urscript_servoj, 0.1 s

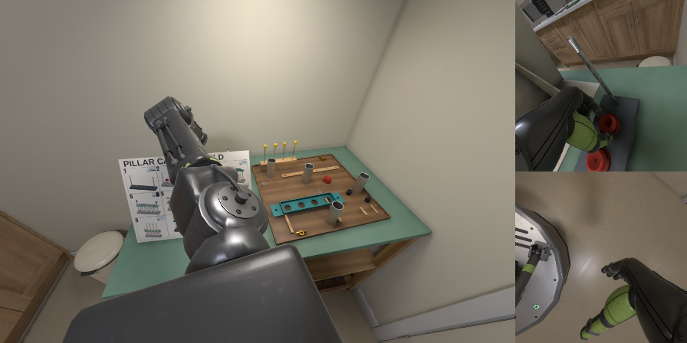R joints 20 28 -109 31 105 -22 23, 122 -332 438, -71 23 -67, 61 -28 -74, 96, tips 15 -12 123, 21 106 124, 4 106 125, -13 107 122, -28 104 102. L joints 62 109 -130 56 114 -74 155, -125 730 861, -10 13 -99, 82 57 -1, 16, tips 15 -25 124, 15 -66 125, 7 -46 62, -10 -44 56, -22 -42 51. Torso joints 449. Base. Head 73 42. Camera 43 82 1425, 22 71 -67, 96 -29 0
servoj([0.3508, 0.4913, -1.9059, 0.5469, 1.8332, -0.3763, 0.4058]) # right
rq_move(0) # right
set_thumb([0.015, -0.012, 0.123]) # right
set_index([0.021, 0.106, 0.124]) # right
set_middle([0.004, 0.106, 0.125]) # right
set_ring([-0.013, 0.107, 0.122]) # right
set_little([-0.028, 0.104, 0.102]) # right
servoj([1.0868, 1.8947, -2.2605, 0.9860, 1.9977, -1.2941, 2.7083]) # left
rq_move(213) # left
set_thumb([0.015, -0.025, 0.124]) # left
set_index([0.015, -0.066, 0.125]) # left
set_middle([0.007, -0.046, 0.062]) # left
set_ring([-0.010, -0.044, 0.056]) # left
set_little([-0.022, -0.042, 0.051]) # left
set_torso([0.449])
set_base([0.000, 0.000, 0.0000])
set_head([1.2727, 0.7303])

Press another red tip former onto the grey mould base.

servoj([0.3533, 0.4930, -1.9122, 0.5529, 1.8278, -0.3738, 0.4171]) # right
servoj([1.1151, 1.8724, -2.3168, 0.9645, 2.0229, -1.2761, 2.6993]) # left
rq_move(253) # left
set_thumb([0.016, -0.034, 0.122]) # left
set_index([0.017, -0.057, 0.123]) # left
set_ring([-0.010, -0.044, 0.055]) # left
set_base([0.000, 0.000, 0.0001])
